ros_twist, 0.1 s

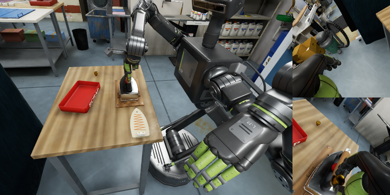R 399 -21 1011, 0 1 -100, 3 -100 -1, 18, tips 15 30 124, 24 63 125, 6 64 125, -10 43 56, -22 42 51. L 271 479 1098, 1 0 -100, -97 -26 -1, 96, tips 15 12 123, 21 -106 124, 4 -106 125, -13 -107 122, -28 -104 102. Base. Camera 462 596 1406, -20 -73 -65, -98 20 6

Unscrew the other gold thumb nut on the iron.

right_twist: {linear: {x: -0.008, y: 0.004, z: 0.002}, angular: {x: -0.01, y: 0.01, z: 2.06}}
right_gripper: {position: 0.002}
right_thumb: {thumb_x: 0.000, thumb_y: 0.000, thumb_z: 0.000}
right_index: {index_x: 0.000, index_y: 0.000, index_z: 0.000}
right_middle: {middle_x: 0.000, middle_y: 0.000, middle_z: 0.000}
right_ring: {ring_x: 0.000, ring_y: 0.000, ring_z: 0.000}
right_little: {little_x: 0.000, little_y: 0.000, little_z: 0.000}
left_twist: {linear: {x: -0.006, y: 0.003, z: 0.000}, angular: {x: 0.00, y: 0.00, z: 0.00}}
left_gripper: {position: 0.096}
left_thumb: {thumb_x: 0.000, thumb_y: 0.000, thumb_z: 0.000}
left_index: {index_x: 0.000, index_y: 0.000, index_z: 0.000}
left_middle: {middle_x: 0.000, middle_y: 0.000, middle_z: 0.000}
left_ring: {ring_x: 0.000, ring_y: 0.000, ring_z: 0.000}
left_little: {little_x: 0.000, little_y: 0.000, little_z: 0.000}
cmd_vel: {linear: {x: 0.000, y: 0.000}, angular: {z: 0.00}}
